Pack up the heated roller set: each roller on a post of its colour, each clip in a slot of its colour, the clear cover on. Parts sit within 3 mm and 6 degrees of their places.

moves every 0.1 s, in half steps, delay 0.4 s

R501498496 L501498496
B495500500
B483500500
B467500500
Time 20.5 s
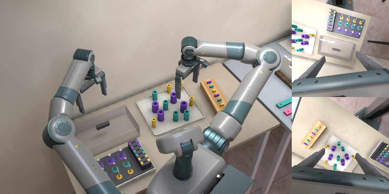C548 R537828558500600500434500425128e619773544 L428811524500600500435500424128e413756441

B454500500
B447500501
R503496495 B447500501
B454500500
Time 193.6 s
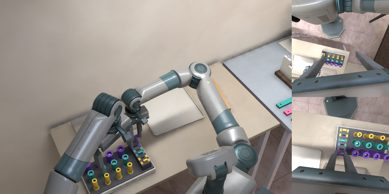C548 R473853504501600500411501455026e547793545 L463770423500600500435500424128e428734353

Re502496501
hold
hold
hold
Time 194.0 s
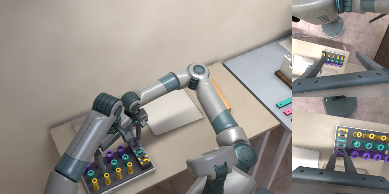C548 R472856504500600500411500455026e546795545 L463770424500600500435500424128e428734353

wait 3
R502498499
hold
hold
R502502499500498500500
R502508499
R503514497
R501518498
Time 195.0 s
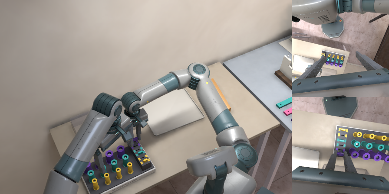C548 R472856504500600500411500455026e546794545 L463770424500600500435500424128e428734353

R501514498
hold
hold
hold
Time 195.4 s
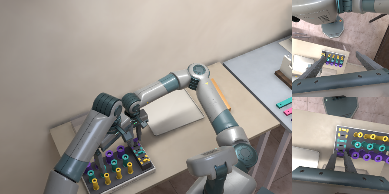C548 R473858504500600500411500454026e546795546 L463770424500600500435500424128e428734353

R502518499
R502536499
R502548499
R502542499
R501528498
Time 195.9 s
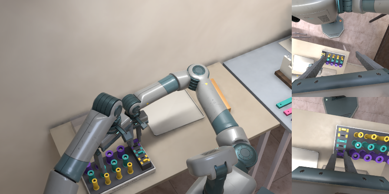C548 R472859504500600500411500454026e546796546 L463770424500600500435500424128e428734353

R501514498499498502510
hold
hold
hold
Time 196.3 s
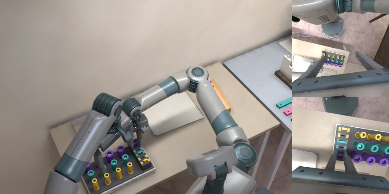C548 R473867504500600500411500454026e546801546 L463770424500600500435500424128e428734353

hold
R502498499
hold
hold
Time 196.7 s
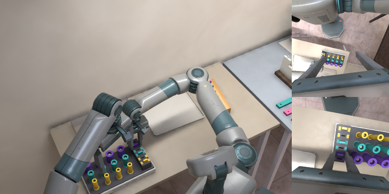C548 R473868504500600500412500453036e546801546 L463770424500600500435500424128e428734353

R502466499
R505434503
R529422524502502501500
R560438549500504500500e572472517
R587464572500506500500e602484522
R599484586500506500500
R605498589501506498500
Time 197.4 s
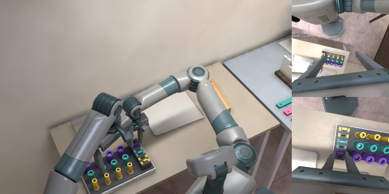C548 R473862505500600500412499453036e547799546 L463770424500600500435500424128e428734353

R605502589501506498500
R603504587501506498500
R603504587501506498500
R605504588e619518496
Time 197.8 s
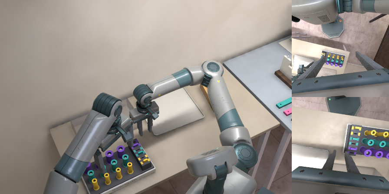C548 R487856517499600500410499456036e562795550 L463770424500600500435500424128e428734353

R605504589500506500500e617516489
R605504589500506500500e614516484
R603504589500506500500e606518480
R603504587502506499500
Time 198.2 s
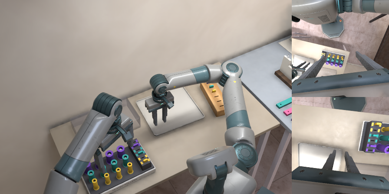C548 R507857534500600500409500459036e590800551 L463770424500600500435500424128e428734353

R603504587502506499500
R603504587502506499500
R603504589501506498500
R603504587501506498500
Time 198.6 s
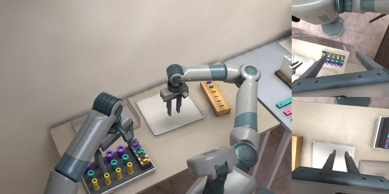C548 R525858550499600499407499463036e609803548 L463770424500600500435500424128e428735353

R603504587
R603504589502506499500
R603504589502506499500
R603504589502506499500
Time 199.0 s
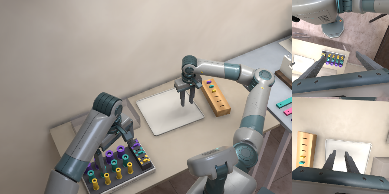C548 R543859566500600499406499466036e623806543 L463770424500600500435500424128e428735353

R603508587502506501500
R599512582502506501500
R590518575
R571526560502504499500
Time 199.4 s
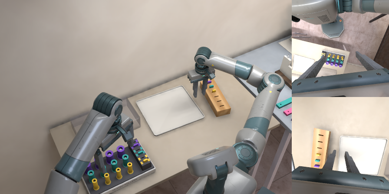C548 R560860581500600499405500469036e632809539 L463770424500600500435500424128e428735353

R550534544
R529534524
R514528510
R504516501
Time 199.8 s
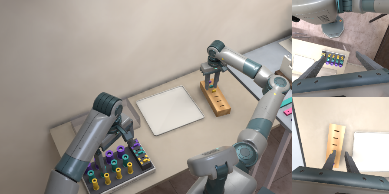C548 R576864595499600499404499471036e637810537 L463770424500600500435500424128e428735353

hold
hold
hold
hold
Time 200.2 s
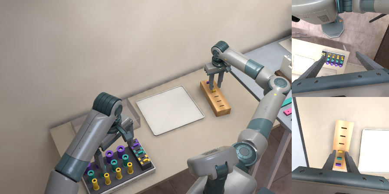C548 R580869598500600500404500472036e637811536 L463770424500600500435500424128e428735353

hold
R499496496
R497496495
hold
R499496498
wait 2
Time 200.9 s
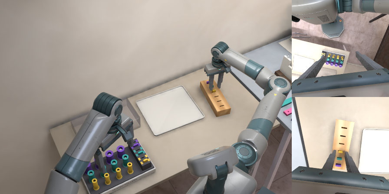C548 R580869598500600500404500472036e638811536 L463770424500600500435500424128e428735353

R501514498
R501530498500502500500
R501538498
R501534498
R501522498
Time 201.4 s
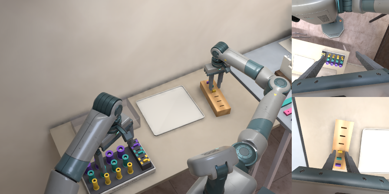C548 R579870598500600500404500472036e637811536 L463770424500600500435500424128e428735353

R501512496
hold
hold
hold
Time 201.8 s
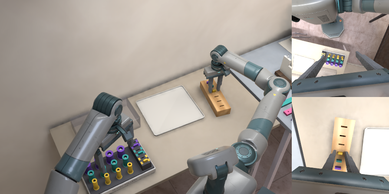C548 R580876598500600500404500473036e637812536 L463770424500600500435500424128e428735353

R501496498500500500463
hold
hold
hold
R499482498
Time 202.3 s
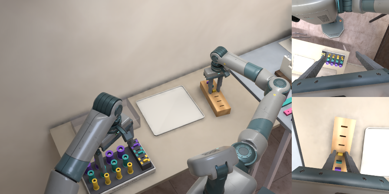C548 R580877598500600500404500473036e638812536 L463770424500600500435500424128e428735353

R499456498
R499420496e493482504
R498390493500498500500e488478505
R482384475500496500500e483478508
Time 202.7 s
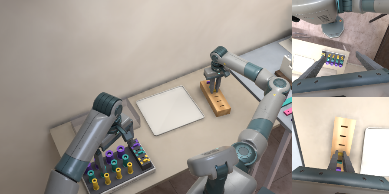C548 R580877598500600500404500473018e638812536 L463770424500600500435500424128e428735353

R456400447501496498500e481482509
R432428420501496498500e483488510
R418454404501494498500e483488508
R411476396498494499500
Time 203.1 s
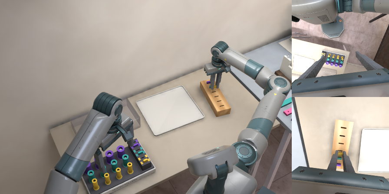C548 R579863598499600500404499472018e637809537 L463770424500600500435500424128e428734353

R408490393498494501500
R409496391
R407500391498494501500
R407500391
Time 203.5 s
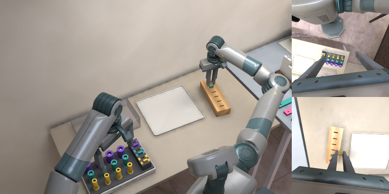C548 R568852585500600501405501470018e634807538 L463770424500600500435500424128e428735353

R405500390498494501500e441482526
R405500390498494501500
R407498391
R407500389498494501500
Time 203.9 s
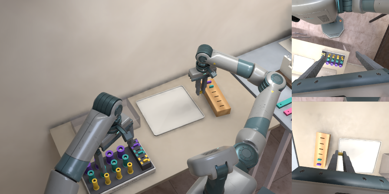C548 R552851568500600501406501467018e628806541 L463770424500600500435500424128e428735353

R407500391
R407500391498494499500e400474527
R405500390
R405498390498494499500
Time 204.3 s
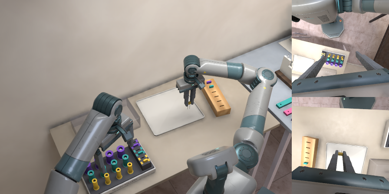C548 R536851550500600501407500464018e617802546 L463770424500600500435500424128e428735353

R407500389498494501500
R409498391498494501500e374478508
R410498394e373476502
R413498399499496502500e372472493
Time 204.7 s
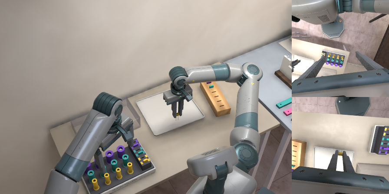C548 R522851534500600501408501461018e603799549 L463770424500600500435500424128e428734353

R418498404499494502500
R426498412
R432498420498496501500
R438500428498496499500
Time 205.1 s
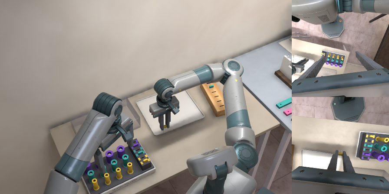C548 R504851514501600500409501458018e576793551 L463770424500600500435500424128e428734353

R445500434
R453502442e429490479
R459504450499498502500
R470510463
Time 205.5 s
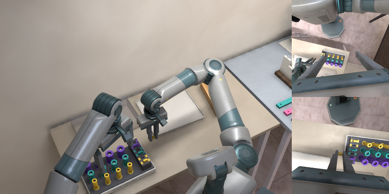C548 R491851499500600500410500456018e557791548 L463770424500600500435500424128e428734353

R483520477
R494522490
R501520496
R502512499
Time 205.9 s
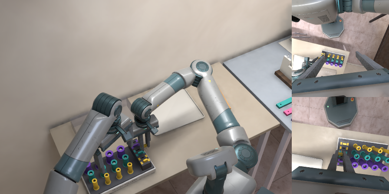C548 R483852489501600500411501455018e546789544 L463770424500600500435500424128e428734353

hold
hold
hold
hold
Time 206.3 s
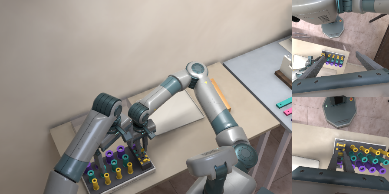C548 R481855488500600500411500454018e544791544 L463770424500600500435500424128e428734353

hold
R502500501
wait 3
R502502499502500501500
R502508499
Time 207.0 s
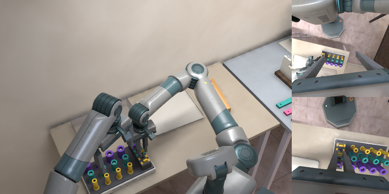C548 R481856488500600500411500454018e544792544 L463770424500600500435500424128e428734353

R503514497
R503518497
hold
R500506500
hold
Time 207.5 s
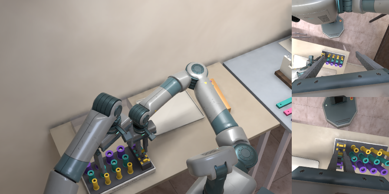C548 R481857488500600500411500454018e544792544 L463770424500600500435500424128e428734353

hold
R502498499
hold
R502508499
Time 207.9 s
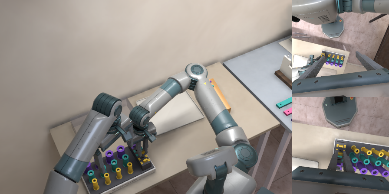C548 R481859488500600500411500454018e544793544 L463770424500600500435500424128e428734353

R502528499
R502542499
R502546499
R502536501
R502522499
R502510499500500500510
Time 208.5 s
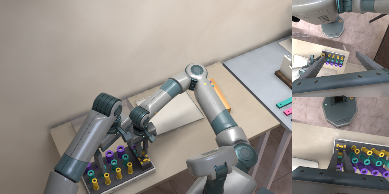C548 R481862488500600500411500454018e543796545 L463770423500600500435500424128e428734353

hold
hold
hold
hold
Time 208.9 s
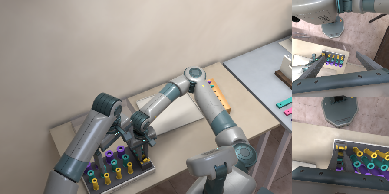C548 R481868488500600500411500454018e543799545 L463770424500600500435500424128e428734353

hold
hold
hold
hold
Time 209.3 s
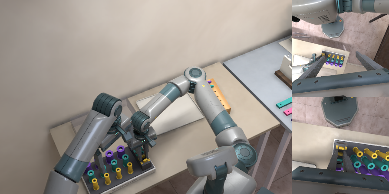C548 R481868488500600500411500454028e543799545 L463770424500600500435500424128e428734353

hold
R501464498e504474499
R505434503
R525422529500502500500
R551438559500504500500
R573464585
R581484600500504500510e628510532
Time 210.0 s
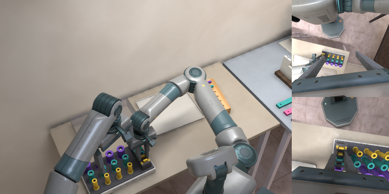C548 R481864488500600500411500454028e544796545 L463770424500600500435500424128e428734353

R587498603500506500500e634514525
R586502605
R587504603501506498500
R587504603
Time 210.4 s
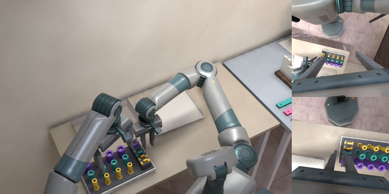C548 R491856500500600500410500456033e560794549 L463770424500600500435500424128e428734353

R587504603502506499500
R586504605e618522492
R586504605502506501500e609518485
R587504603e602518481
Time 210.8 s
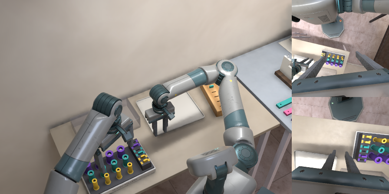C548 R504856516500600499409499459038e578796551 L463770424500600500435500424128e428735353

R587504603501506498500e596522480
R587504603502506499500e587520477
R587502603502506499500e576516477
R585502603
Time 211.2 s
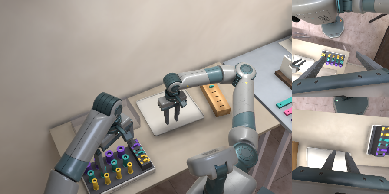C548 R521858537499600500408499462038e604801549 L463770424500600500435500424128e428734353

R585502603502504499500
R587504603502506499500
R586504605
R586504605502506501500
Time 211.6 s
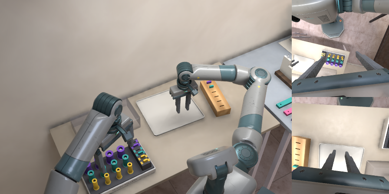C548 R536859555500600500407499464038e619805545 L463770424500600500435500424128e428734353

R585504603
R585502603502506499500
R585504603502506499500
R583506602502506499500
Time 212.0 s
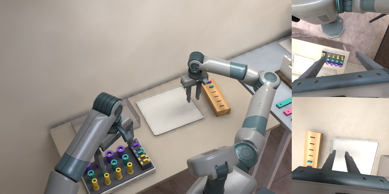C548 R550860574500600499406499467038e628807541 L463770424500600500435500424128e428734353

R579512599
R572518589502504499500e491496502
R558528571502504499500
R542532552
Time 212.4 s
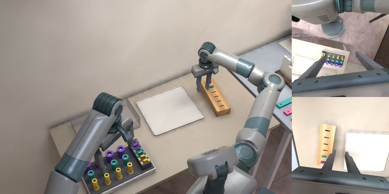C548 R565861592500600499405499470038e631808540 L463770424500600500435500424128e428734353

R523532529
R509526513
R501516502
hold
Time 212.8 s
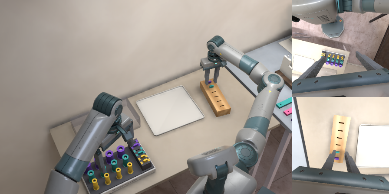C548 R576866605500600499404499472038e630808540 L463770424500600500435500424128e428735353

hold
hold
hold
hold
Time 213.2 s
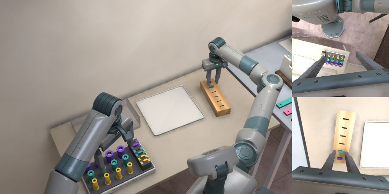C548 R578870607500600500404500472038e630809540 L463770424500600500435500424128e428735353

R497496495
hold
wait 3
R499512498
R499528496
